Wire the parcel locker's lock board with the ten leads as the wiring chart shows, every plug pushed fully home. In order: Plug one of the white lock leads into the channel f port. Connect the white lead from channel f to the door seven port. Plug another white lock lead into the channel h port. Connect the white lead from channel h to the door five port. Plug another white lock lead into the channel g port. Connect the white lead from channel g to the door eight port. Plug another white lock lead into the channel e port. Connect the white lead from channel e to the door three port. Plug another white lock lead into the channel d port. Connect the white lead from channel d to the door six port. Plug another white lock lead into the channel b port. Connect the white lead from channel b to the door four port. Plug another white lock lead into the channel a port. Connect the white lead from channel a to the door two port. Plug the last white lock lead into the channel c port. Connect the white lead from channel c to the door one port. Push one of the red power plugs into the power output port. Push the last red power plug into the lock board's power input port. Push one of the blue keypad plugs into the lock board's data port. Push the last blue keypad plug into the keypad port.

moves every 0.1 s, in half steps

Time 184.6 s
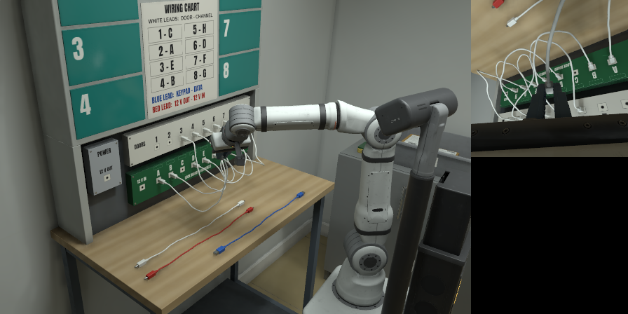C524 R491637562475574562407500463011e597596524

R425488510502462501500
R420490517500460500500
R417494527500460500500
R414498536499460502500
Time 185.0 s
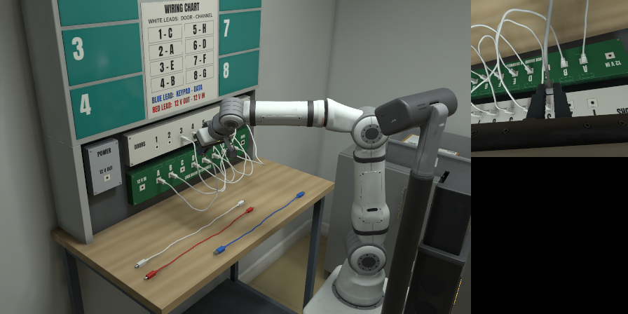C524 R475635565459574553421501439011e590597525

R413500544501464503500
R416500549499470502500
R434500545500482500500
R454500535
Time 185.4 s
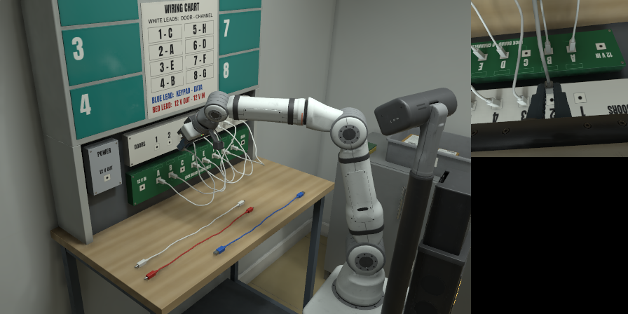C524 R458635574449574544435500424011e578599529

R478500520
R491500508
hold
hold
hold
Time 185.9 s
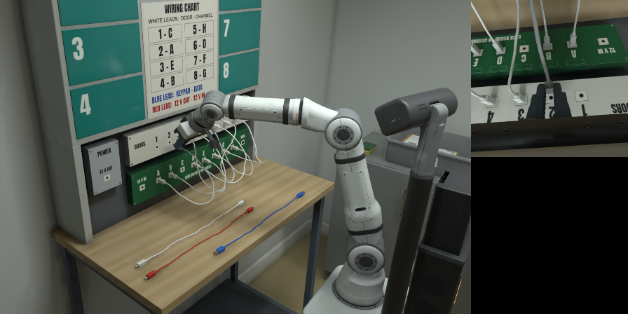C524 R455635577449574544435500424011e575600530

hold
R490494509501498503500
R482490517
R478494520
R482498515
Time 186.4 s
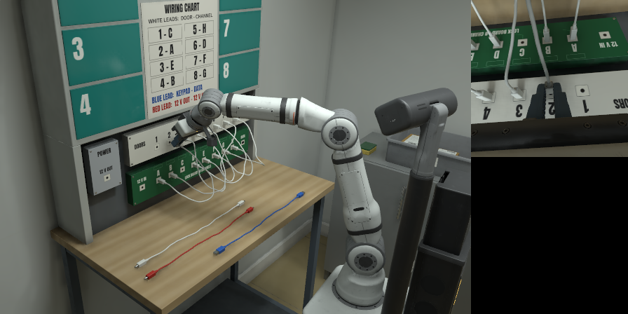C524 R452634579447573543436500423011e572601531

R485500512
R484500516
R483500518
R481502519
